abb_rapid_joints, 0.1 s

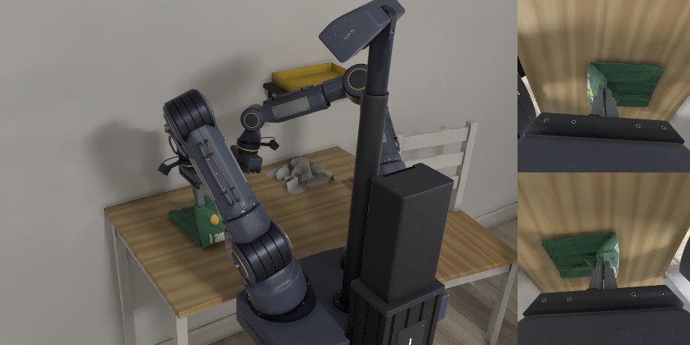R joints -9 44 28 89 -28 59 -44, 467 34 137, -2 24 -97, -100 -3 1, 3. L joints -4 27 5 99 -17 58 -71, 465 163 137, 0 -14 -99, 100 2 0, 3. Torso joints 436. Base. Camera -839 767 985, 75 -46 -47, -52 -86 2
T_ROB_R: MoveAbsJ [-9.4,44.0,27.8,88.6,-28.2,58.7,-44.2], vmax, fine, tool0;
T_ROB_R: g_MoveTo 3.0;
T_ROB_L: MoveAbsJ [-3.6,26.8,5.2,98.7,-17.2,57.5,-70.7], vmax, fine, tool0;
T_ROB_L: g_MoveTo 3.0;
Set_torso [436.5];
Set_base [0.0,0.0,0.0];

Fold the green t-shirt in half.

T_ROB_R: MoveAbsJ [-9.1,47.8,27.5,82.2,-27.9,61.9,-46.8], vmax, fine, tool0;
T_ROB_R: g_MoveTo 0.0;
T_ROB_L: MoveAbsJ [-2.8,31.1,5.2,92.7,-17.0,60.1,-72.0], vmax, fine, tool0;
T_ROB_L: g_MoveTo 0.0;
Set_base [0.0,0.1,0.0];
